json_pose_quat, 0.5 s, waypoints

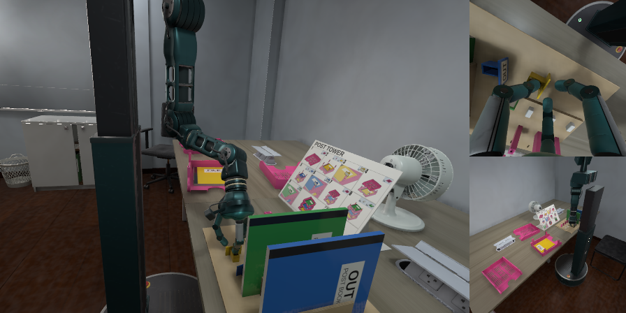R 207 -279 792, 0 -1 -100, 2 100 -1, 30, tips 0 -24 153, 20 11 153, -20 11 152. Base. Camera 29 -840 1211, 27 92 -27, 96 -26 7
{"arm": {"position": [0.207, -0.279, 0.792], "rotation": [0.001, 0.008, 1.000, -0.003], "gripper": 0.030, "thumb": [0.000, -0.024, 0.153], "index": [0.020, 0.011, 0.153], "middle": [-0.020, 0.011, 0.152]}, "base": [0.000, 0.000, 0.000]}

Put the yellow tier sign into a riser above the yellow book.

{"arm": {"position": [0.206, -0.305, 0.818], "rotation": [0.002, 0.008, 1.000, -0.002], "gripper": 0.029, "thumb": [0.000, -0.023, 0.153], "index": [0.020, 0.012, 0.153], "middle": [-0.020, 0.012, 0.152]}}
